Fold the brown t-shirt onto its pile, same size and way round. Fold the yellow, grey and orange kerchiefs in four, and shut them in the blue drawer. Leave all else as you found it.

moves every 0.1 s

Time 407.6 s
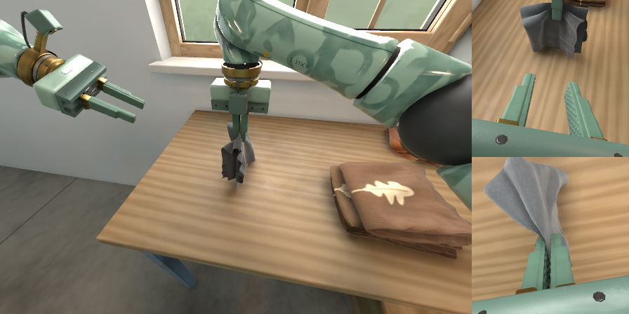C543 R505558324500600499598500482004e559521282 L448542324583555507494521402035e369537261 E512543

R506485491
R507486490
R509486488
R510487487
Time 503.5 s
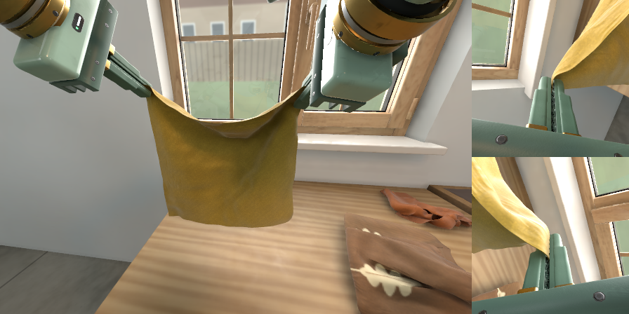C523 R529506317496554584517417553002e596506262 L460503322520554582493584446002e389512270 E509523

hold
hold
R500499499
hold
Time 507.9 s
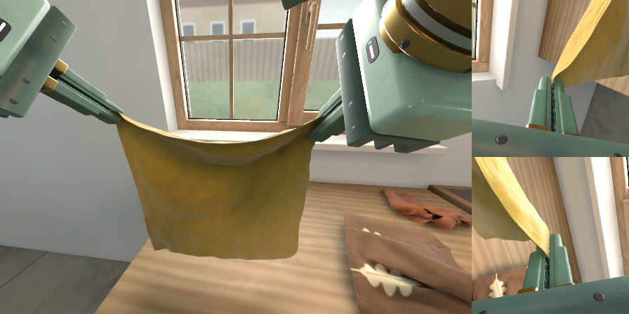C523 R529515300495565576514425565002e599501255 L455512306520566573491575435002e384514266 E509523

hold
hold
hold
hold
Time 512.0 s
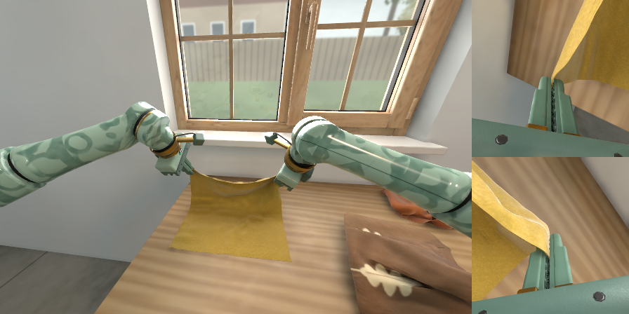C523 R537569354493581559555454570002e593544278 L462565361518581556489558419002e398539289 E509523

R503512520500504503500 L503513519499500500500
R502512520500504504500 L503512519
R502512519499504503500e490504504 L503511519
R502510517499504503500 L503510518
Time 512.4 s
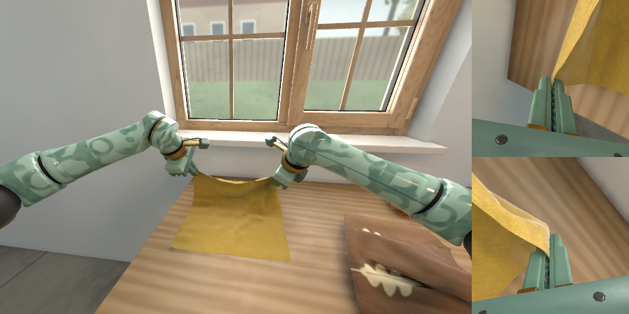C523 R538574361493581558560457567002e589547280 L463570368518582554489557418002e403542292 E509523

R502507515500504502500 L502508516
R501506512500503502500 L502506511
R501504508 L501504507500500500500
L501501503
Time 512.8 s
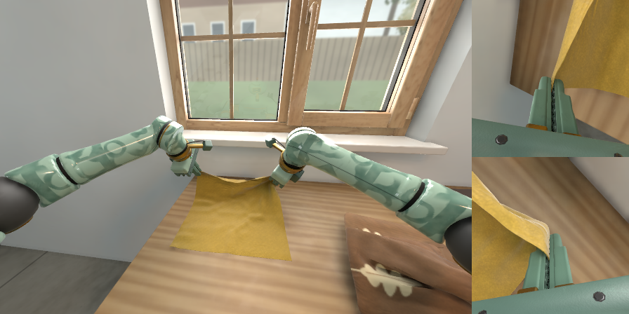C523 R539578368493582557565460565002e585548281 L464573375518582555489557418002e406543294 E509523

R500499500
hold
R500499500
hold
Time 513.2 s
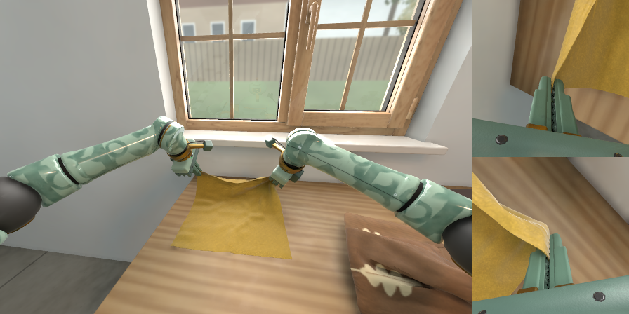C523 R539578368493581558564460565002e585548281 L464574375518582555489557418002e407543294 E509523

R500499499500501501500
hold
R501499498500500500500
R501499497500499499500 L499499496
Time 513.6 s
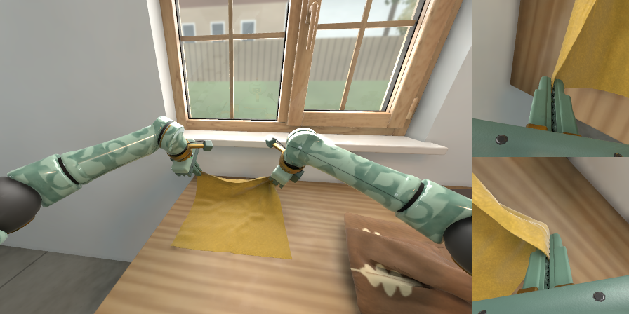C523 R539578368493581558565460565002e585548281 L464574375518582555489557418002e406543294 E509523

R501499494501498499500 L499499492
R501498490501497499500 L499499488
R502499487501497498500 L499499485
R502499485501496497500 L498499482
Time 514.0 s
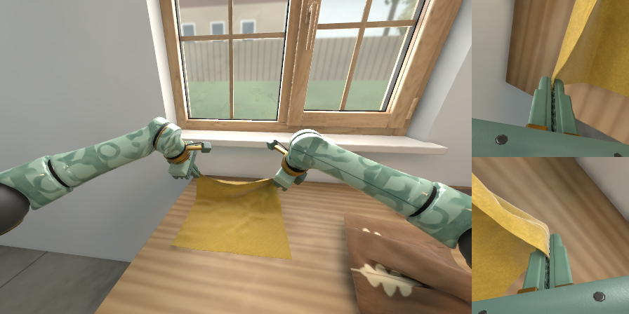C523 R539578364493581559561457567002e589549280 L464573370517582555489557419002e403543293 E509523

R501499484501496497500 L498499481500500500500
R501498484500495497500 L498499481
R501499484500495497500 L498499481501499500500
R499500484501495496500 L497500481
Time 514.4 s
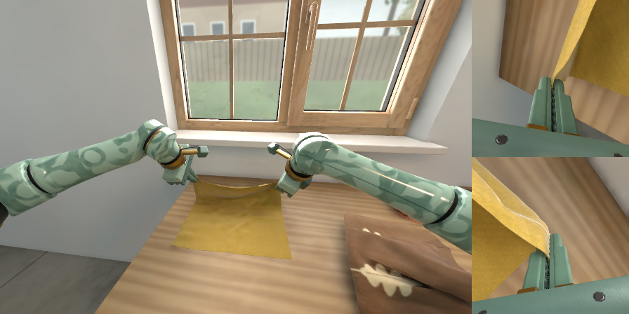C523 R540577358492581559555454570002e594549277 L463573363517581556490558419002e398543290 E509523

R498501484502495496500 L497501481501500500500
R498503484502494496500 L497504481
R499505484502494495500 L497506481501500500500
R498506485502494495500 L498508482501500500500
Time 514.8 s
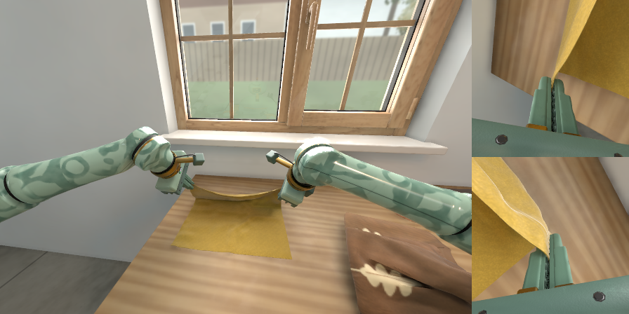C523 R539579352493579561546449572002e598550275 L462575356517580557490559420002e393544286 E509523

R498507485502494495500 L497509483501500500500
R498508485501494495500 L498509483501500500500
R498508484501495496500 L498508483501500500500
R498507484502495496500 L497509483501500500500
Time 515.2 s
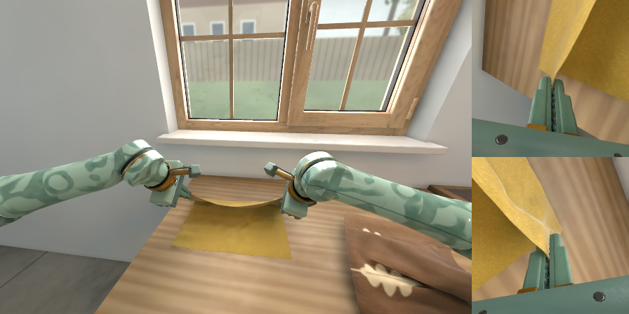C523 R538583345493578562536444575002e601551274 L461579348517579559490561422002e389546283 E509523

R498506485503495496500 L497509483502500500500
R498506485502495496500 L497509483
R498507485502496496500 L498509483502500500500
R498507485502496496500 L498510484
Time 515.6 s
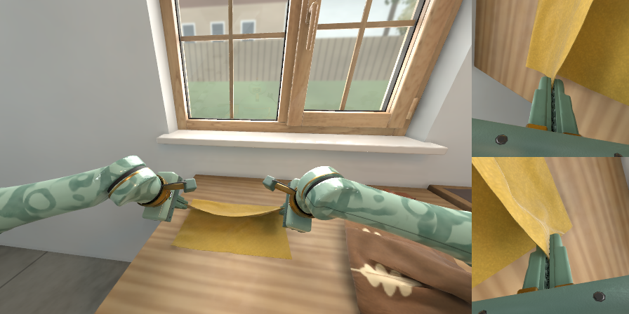C523 R537586339493576565527439575002e604553272 L460583341518577561490563423002e385548279 E509523

R499507486502496496500 L498510485502500499500
R499506487502496496500 L498508486
R498505489502496497500 L498507487501500500500
R499504492501497498500 L498506491
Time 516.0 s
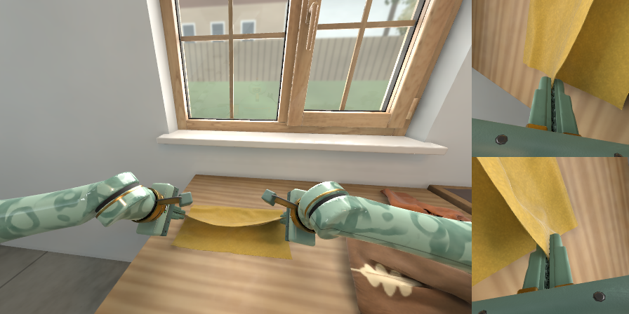C523 R537588334493575566520436574002e606554270 L460587336518576563490565425002e382551277 E509523

R500502494 L499504494501500500500
R500501497
R500500499501500499500
hold
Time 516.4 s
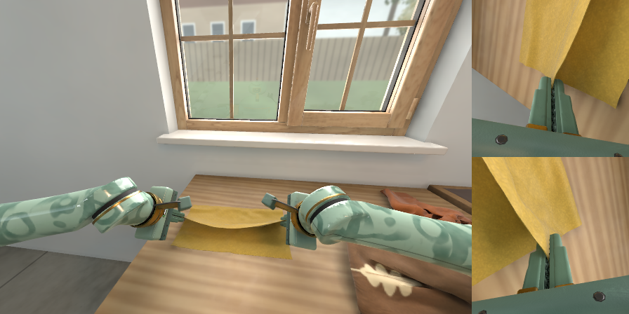C523 R537589333494574567519435574002e606555270 L459588334518575564491566425002e382551276 E509523

hold
hold
R499500497 L500501498
R499501495500499499500 L499502496
R500503492500498499500 L499504494
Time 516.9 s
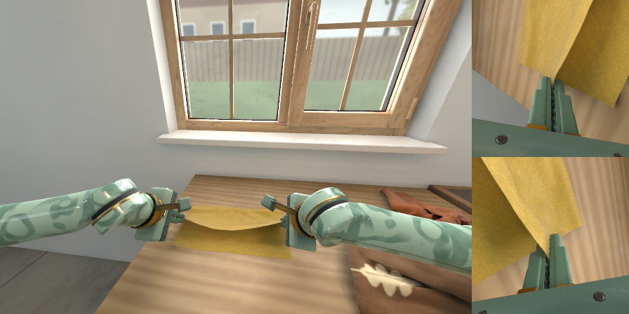C523 R536589332494574567518435574002e606555270 L459588334518575563490566425002e381551275 E509523

R500504489501498498500 L499505492501500500500
R500506487501498498500 L499507490
R499506486501497497500 L498508489501500500500
R499506486501497497500 L498508490501501500500
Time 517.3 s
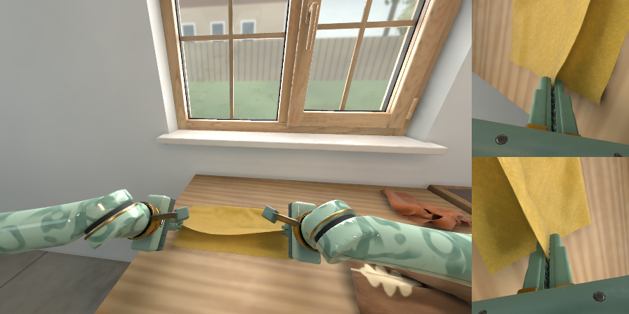C523 R536592327494574567513434574002e608556269 L459591330518574564490567426002e380553274 E509523

R499505488501498498500 L499506491
R499504491500499498500 L499505493
R500502494500499499500 L499504495
R500501497
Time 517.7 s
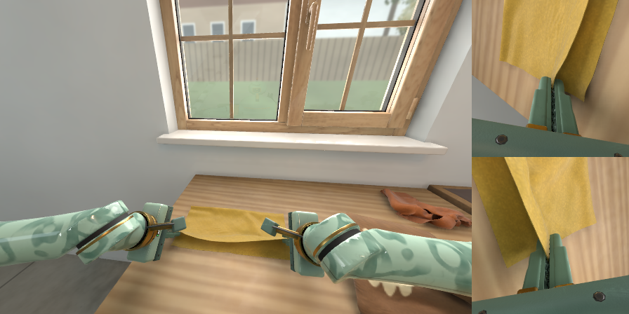C523 R536594324494573568510433574002e608557268 L458594327519574565490567427002e379554272 E509523

R500500498
L501499499
hold
hold
hold
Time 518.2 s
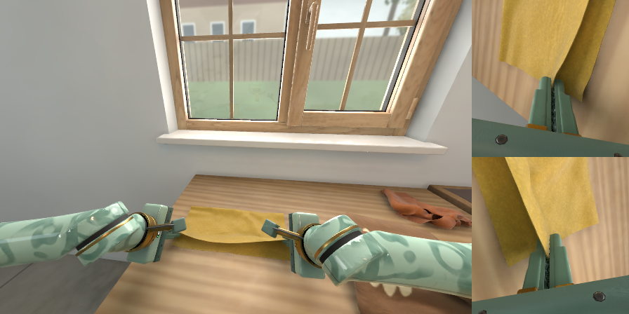C523 R536594323494573568510433574002e608557268 L459594327519574565490567426002e379554272 E509523

R500499500501500500511 L500499499501500500511
hold
hold
hold
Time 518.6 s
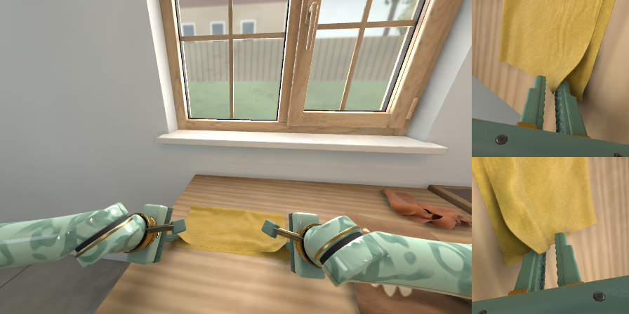C523 R536594323494573568510432573013e608557268 L459594327519573565490568427013e379554272 E509523

R501499498 L498500500
R505499496 L494499499
R510498495 L490498498
R514497493 L486497497
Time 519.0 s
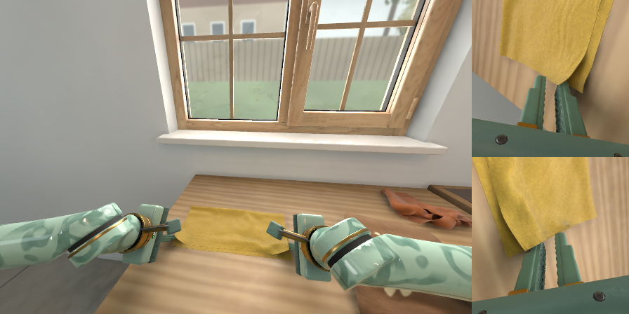C523 R538594322494573568510432573013e610557266 L456594327519573565490568427013e377554270 E509523

R516494491499500499506 L485495497499500500509
R514489491497500499500 L486491497497500501500
R511482492495500499512 L489486496495500501510
R508476493494501499500 L492481497494499501500
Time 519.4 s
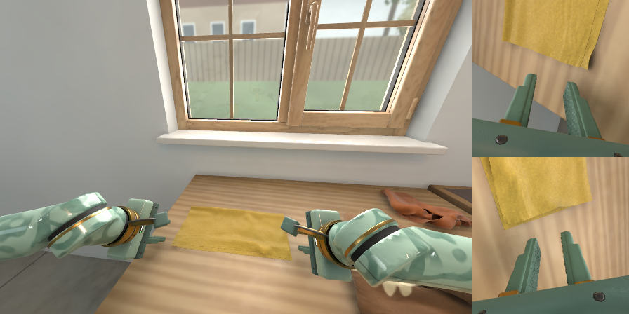C523 R544588318494576565509436576025e615553263 L450590325518577562489564424032e374552265 E509523

R506472494494501499506 L494477497493500501509
R506471494494502500500 L496477497493501501500
R508473495494504501500 L499479498494503503506
R509476495495508502500 L502482498494507505500
